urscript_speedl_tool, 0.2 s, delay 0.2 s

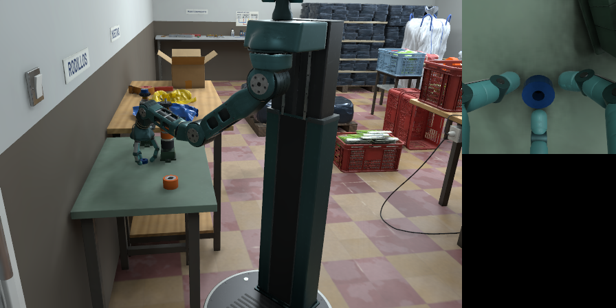R -360 619 1535, 0 100 0, 66 0 -75, 46, tips 0 -31 153, 27 16 152, -27 16 153. Base. Camera 636, 1 36 93, 100 -2 0

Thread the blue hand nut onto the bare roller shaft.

speedl(in_tool([0.000, 0.000, 0.000, 0.00, 0.00, 0.00]), a=5)
rq_move(204)
set_thumb([0.000, 0.021, 0.000])
set_index([-0.014, -0.008, 0.000])
set_middle([0.019, -0.011, 0.000])
set_base([0.000, 0.000, 0.00])
